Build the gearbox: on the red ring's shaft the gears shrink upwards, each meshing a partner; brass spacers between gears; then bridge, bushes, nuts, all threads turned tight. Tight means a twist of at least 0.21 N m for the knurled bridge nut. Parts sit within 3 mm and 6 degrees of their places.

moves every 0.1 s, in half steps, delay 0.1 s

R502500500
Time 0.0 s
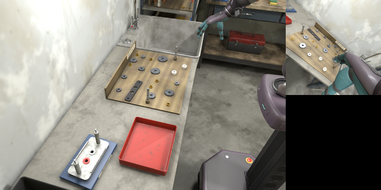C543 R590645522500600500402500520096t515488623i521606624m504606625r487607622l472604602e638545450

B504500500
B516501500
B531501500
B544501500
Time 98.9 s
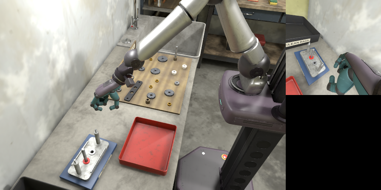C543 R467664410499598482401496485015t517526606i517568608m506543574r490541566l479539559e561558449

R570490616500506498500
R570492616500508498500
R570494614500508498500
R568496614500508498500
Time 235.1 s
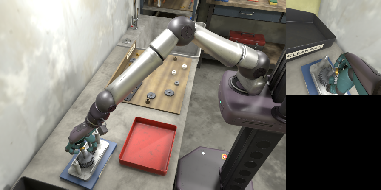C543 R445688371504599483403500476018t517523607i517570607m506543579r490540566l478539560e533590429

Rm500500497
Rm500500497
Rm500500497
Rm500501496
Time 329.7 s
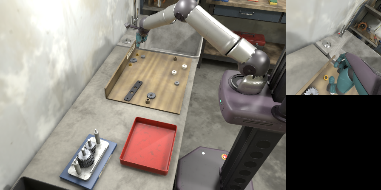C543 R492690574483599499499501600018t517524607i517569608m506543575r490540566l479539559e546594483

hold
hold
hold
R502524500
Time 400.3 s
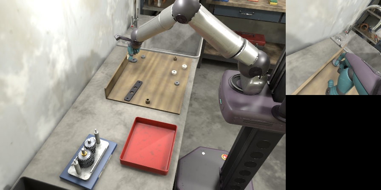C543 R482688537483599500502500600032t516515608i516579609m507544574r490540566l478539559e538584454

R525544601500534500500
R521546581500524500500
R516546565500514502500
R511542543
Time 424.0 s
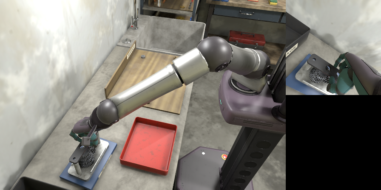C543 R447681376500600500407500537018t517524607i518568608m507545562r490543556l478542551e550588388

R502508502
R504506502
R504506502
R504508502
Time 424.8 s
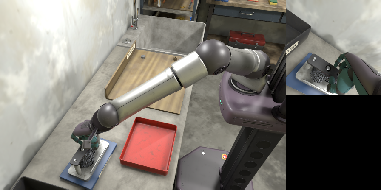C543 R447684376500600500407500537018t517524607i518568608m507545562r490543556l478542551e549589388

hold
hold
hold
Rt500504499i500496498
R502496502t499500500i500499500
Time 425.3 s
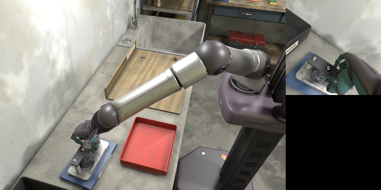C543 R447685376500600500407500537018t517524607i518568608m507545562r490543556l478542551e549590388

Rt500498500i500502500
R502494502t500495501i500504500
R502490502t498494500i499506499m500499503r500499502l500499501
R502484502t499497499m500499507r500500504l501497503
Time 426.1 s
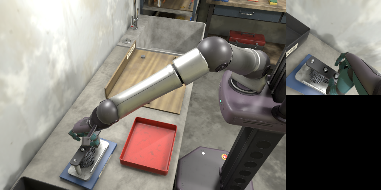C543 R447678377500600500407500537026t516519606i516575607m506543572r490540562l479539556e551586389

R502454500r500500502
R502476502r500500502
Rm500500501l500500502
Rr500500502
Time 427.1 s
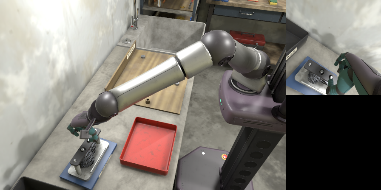C543 R447672376500600500407500537037t517512616i514585620m506543574r490540566l478539560e552583390

Rt498480503
Ri501505499
Rt499496499
hold
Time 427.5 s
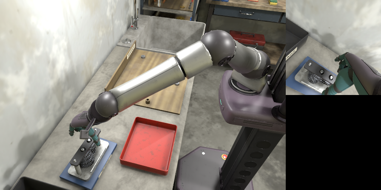C543 R447672376500600500407500537070t515489623i515604624m506543574r490540566l478539560e552583390

Rt500499500
hold
hold
hold
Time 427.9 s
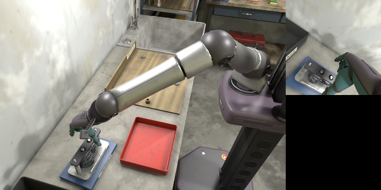C543 R447672376500600500407500537071t515488623i516603624m506543574r490540566l478539560e552583390

R507484508t500505501i500495501
R513470517t500512501i500488501
R526462536t500512501i500489500
R540462554500498500500t500513500i500493499
R555468575500496500500t499512500i499492499
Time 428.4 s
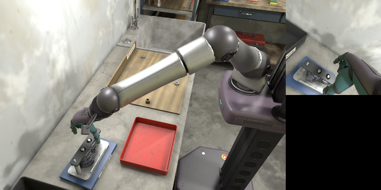C543 R450668380500600500407500537052t515500624i516590626m506543574r490540566l478539560e556576393

R566474590500494500500t500512500i500489500
R573482603500494500500t500512500i500488500
R575488607500494500500t500501500i500497500
R577494609500494500500t500504500i500496500m500500499r500501499l501500499
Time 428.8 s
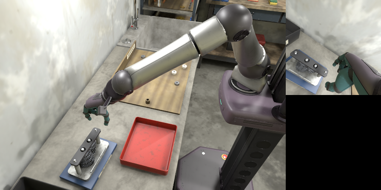C543 R461663397500600500406500534031t515515624i515578626m506543574r490540566l478539560e564564401

R577496609500492500500t500502500i500496500m500501500r500501500l501500500
R579500609t500503500
R579502609500494500500t500504500
R579506609500494498500t500505499i500494499
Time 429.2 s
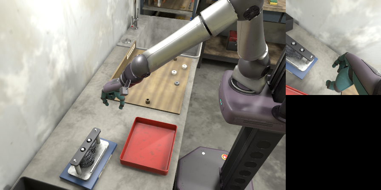C543 R475663416500600500405500530028t515517624i515575626m506544574r490541566l479539559e571554412

R577508609500492498500t500503500i500499500
R577510609500492500500t500504499i500495499m500500499r500500499
R577510607502494500500t500499500i500502500m501500500r500499500
R575510603502494500500
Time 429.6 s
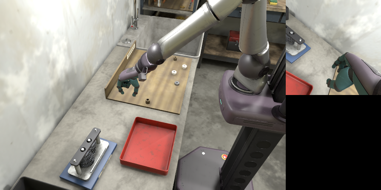C543 R488665436500600500403500526021t515522624i516571625m506544574r490541566l479539560e577549426

R570512598500494500500m500500501
R564512592500494500500
R558512584500496500500
R555512579500496500500
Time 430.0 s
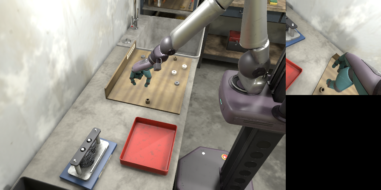C543 R500667453500600500402500522024t515520624i516574625m506544574r490540566l479539560e582546441

R555512577500496500500
R555514579500496500500
R557514578500496500500
R557516580498496500500
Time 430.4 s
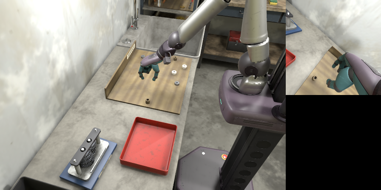C543 R510670467500600500402500519024t515520624i516574625m506544574r490540566l479539560e589547456

R559518582498496500500
R562520586500496500500
R564522590500496500500
R568524596500494500500
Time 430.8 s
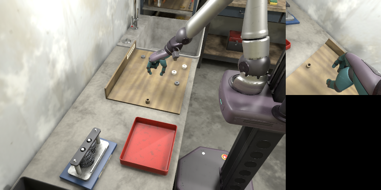C543 R520674482500600500401500516024t515520624i516574625m506544574r490540566l479539560e600551475

R573526601
R575530605500496500500e644592615
R575536605500494500500e651612602
R573540603500494502500e648624585
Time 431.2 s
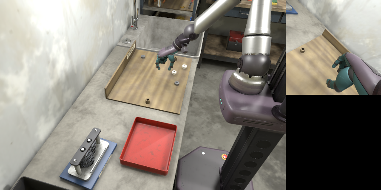C543 R533679500501600500401501512024t515520624i516574625m506544574r490540566l479539560e625566496

R568544594e626620560
R559546582500496500500e601608542
R548546567e570590528
R537546550
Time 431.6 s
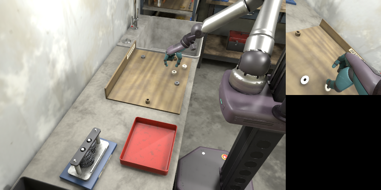C543 R544687517500600500400500509024t515520624i516574625m506544574r490540566l479539560e645587505

R524542531
R515536517
R507522508
hold
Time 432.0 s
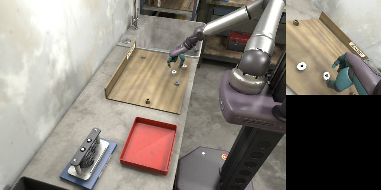C543 R549694523500600500400500509024t515520624i516574625m506544574r490540566l479539560e648594507

hold
hold
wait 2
R500500496
R498500494
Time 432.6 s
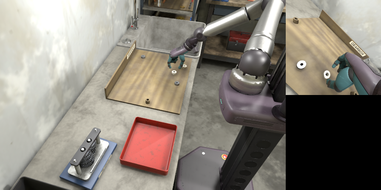C543 R549695523500600500400500509024t515520624i516574625m506544574r490540566l479539560e647593507

hold
hold
hold
R500504498
R500512498
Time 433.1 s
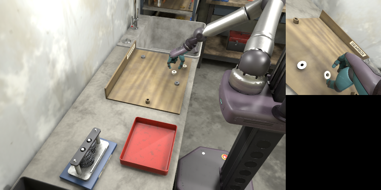C543 R549695523500600500400500509024t515520624i516574625m506544574r490540566l479539560e647593507

R500524498
R500532498
R500530498
R500524498
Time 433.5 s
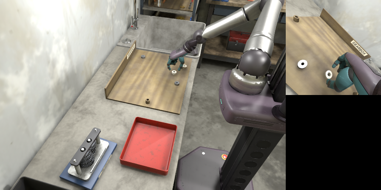C543 R549700523500600500400500509024t515520624i516574625m506544574r490540566l479539560e645595509

R502516498
R500512498
hold
hold
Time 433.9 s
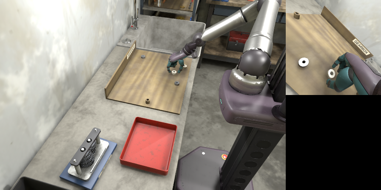C543 R549703523500600500400500509024t515520624i516574625m506544574r490540566l479539560e643596510

hold
hold
Rt500505500i499496500
R502498498
Ri500496500
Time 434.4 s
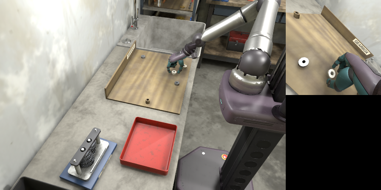C543 R549703523500600500400500509020t515523624i515571625m506544574r490540566l479539560e643596510

Rt500503500i500496500
Rt500503500i500496500
Rt500503500i500496500
Rt500503500i500496500
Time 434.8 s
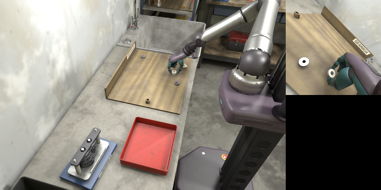C543 R549703523500600500400500509014t515526624i515567625m506544574r490540566l479539560e644596510

Rt500499500i499500500
Rt500503499i500496499m500500499
Rt500508498i501492498m500500497r500500497l500500498
Rt501511497i502489497
Rt501510498m500500497r500500497l501500497
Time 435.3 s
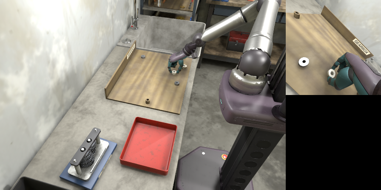C543 R549703523500600500400500509013t515527624i515566625m506544572r490540564l479539558e644596510

R500496498t501511498m500500497r500500497
R500490498m500500497r500500497l501500498
R500480498m500500497r500500497l500500498
R500472498m500500497r500500497l500500498
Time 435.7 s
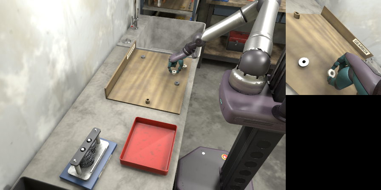C543 R549702523500600500400500509012t515528624i515565625m506544569r491540561l480539555e644595509

R500464498
R500456498m500500497r499501498l500501498
R502460498
hold
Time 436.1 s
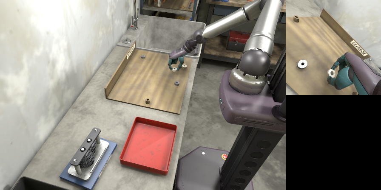C543 R549695523500600500400500509012t515528624i515565625m506544565r490540558l479540553e647592507

Rm500501498r500501499l500501498
hold
hold
R493480490r500501499e502492496
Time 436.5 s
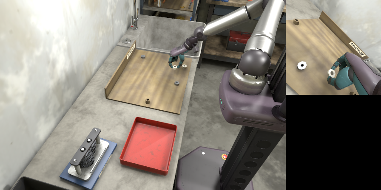C543 R549694523500600500400500509013t515528624i515565625m506545563r490541557l478541551e647592506

R485460479
R471446458
R458444439r499502499l500501500
R445446417
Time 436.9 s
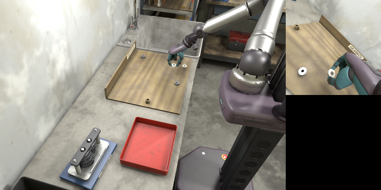C543 R544686517500600500400500509013t515528624i515565625m506545563r490542556l478542551e643584504

R436448406
R431452396
R429456394
R429462392
